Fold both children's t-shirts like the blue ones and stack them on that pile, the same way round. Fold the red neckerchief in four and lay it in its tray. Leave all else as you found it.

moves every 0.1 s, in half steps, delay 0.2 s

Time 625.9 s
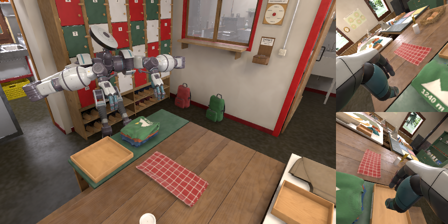C530 R414653520507599488549487414034t521531653i530585655m506586654e286633531 L486653562507599488451514586035t521469653i530414654m506414655e529625688

B509461517
B509460518
B509460518
B509459518
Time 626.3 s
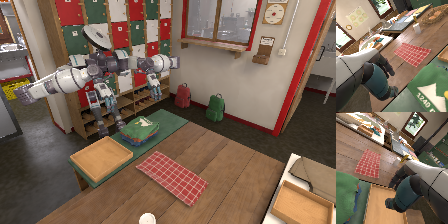C530 R411653512507599489554487417034t521531653i530585655m506586654e282633517 L480653557508599488447514584035t521469653i530414654m506414655e517625686

B510459518
B510459518
B509459518
B509459518
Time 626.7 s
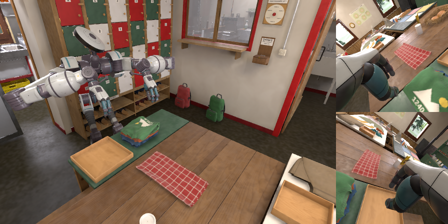C530 R407653503508599489558487420034t521531653i530585655m506586654e279633501 L474653552508599489443514581035t521469653i530414654m506414655e504625682

B509459518
B509460518
B509460518
B509461517
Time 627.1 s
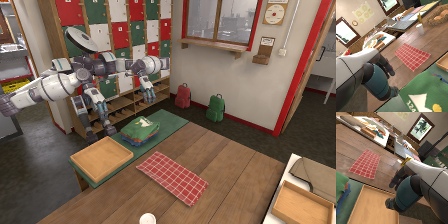C530 R404653494508599489562487423034t521531653i530585655m506586654e277633485 L469653546509599489438514577035t521469653i530414654m506414655e492625678

B508462516
B508463516
B508464516
B508466515
